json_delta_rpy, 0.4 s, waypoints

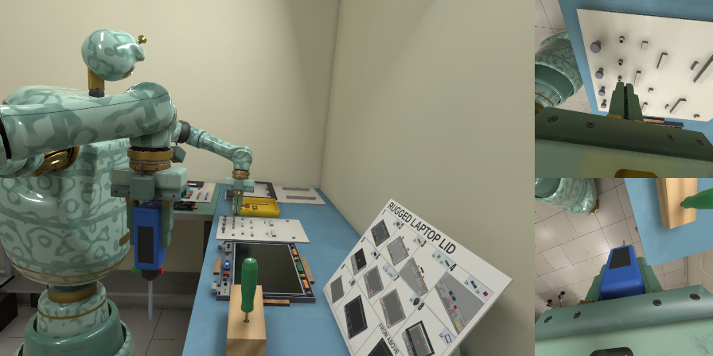R 363 -363 247, 0 0 -100, 100 1 0, 42. L 418 404 62, -1 -28 -96, 100 -3 -1, 3. Base. Camera 572 -924 488, -3 98 -21, 100 5 7

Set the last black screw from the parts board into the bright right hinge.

{"right": {"position": {"x": 0.0, "y": 0.1, "z": 1.0}, "grip": 0.29}, "left": {"position": {"x": 42.6, "y": -6.6, "z": 14.7}, "rotation": {"roll": 21.8, "pitch": -0.7, "yaw": 13.5}, "grip": 0.00}}
